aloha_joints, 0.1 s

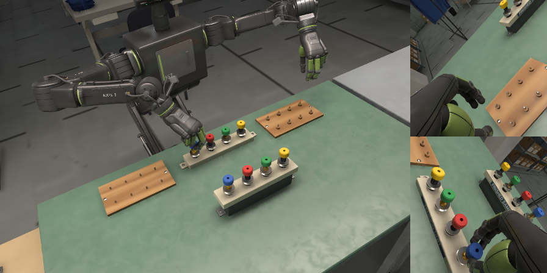R joints 119 56 -108 116 89 -56 33, 470 -166 81, -1 1 -100, 86 51 0, 19, tips 14 29 124, 24 63 125, 6 62 125, -10 43 56, -22 42 51. L joints 101 68 -75 103 91 -78 15, 489 311 150, 0 0 -100, -93 36 0, 37, tips 16 -21 124, 23 -73 126, 6 -73 125, -10 -40 66, -21 -39 59. Torso joints 274. Base. Camera 1113 -468 743, -65 35 -67, 55 83 -10
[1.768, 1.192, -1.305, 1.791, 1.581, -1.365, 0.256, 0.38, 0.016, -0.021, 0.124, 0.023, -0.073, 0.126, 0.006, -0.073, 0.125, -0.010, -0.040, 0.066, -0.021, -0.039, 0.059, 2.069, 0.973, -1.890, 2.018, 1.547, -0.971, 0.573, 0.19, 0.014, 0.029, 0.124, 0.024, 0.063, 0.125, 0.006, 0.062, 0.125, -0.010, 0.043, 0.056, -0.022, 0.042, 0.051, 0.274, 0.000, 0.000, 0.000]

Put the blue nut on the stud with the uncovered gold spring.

[1.769, 1.193, -1.305, 1.793, 1.581, -1.365, 0.257, 0.38, 0.015, -0.021, 0.124, 0.024, -0.073, 0.126, 0.006, -0.073, 0.125, -0.010, -0.040, 0.066, -0.021, -0.039, 0.059, 2.108, 0.914, -1.914, 2.082, 1.376, -1.099, 0.986, 0.04, 0.017, 0.047, 0.119, 0.022, 0.050, 0.121, 0.006, 0.055, 0.122, -0.010, 0.042, 0.056, -0.021, 0.041, 0.052, 0.274, 0.000, 0.000, 0.000]
